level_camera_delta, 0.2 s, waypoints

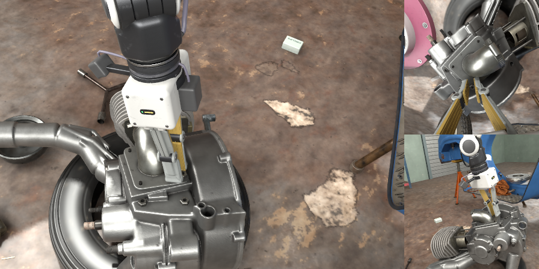R 16 533 342, 20 97 -17, 23 13 96, 14. Camera 871, 8 79 60, 99 -10 0

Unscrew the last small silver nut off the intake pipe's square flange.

R500500496496464511494
